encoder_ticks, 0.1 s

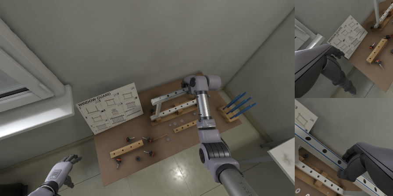R joints 34 8 71 19 -70 -22, 660 -304 336, 1 -2 -100, 95 31 1, 28, tips 16 23 125, 22 66 126, 5 66 126, -12 65 122, -31 63 109. L joints -47 39 138 8 -50 30, 271 336 315, 0 0 -100, -100 9 0, 96, tips 15 12 123, 26 -105 124, 5 -106 125, -16 -106 122, -40 -102 103. Torso joints 653. Base. Head -6 60. Camera 226 -7 1030, 50 -6 -87, -11 -99 0
2438,2134,2855,2260,1252,1800,28,16,23,125,22,66,126,5,66,126,-12,65,122,-31,63,109,1510,2488,3613,2134,1476,2387,96,15,12,123,26,-105,124,5,-106,125,-16,-106,122,-40,-102,103,653,0,0,2048,1976,2730

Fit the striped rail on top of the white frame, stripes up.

2437,2134,2855,2260,1252,1800,31,16,21,125,22,69,126,5,69,126,-12,68,122,-32,67,109,1510,2488,3613,2134,1476,2387,96,15,12,123,26,-105,124,5,-106,125,-16,-106,122,-40,-102,103,653,0,0,2048,1976,2730
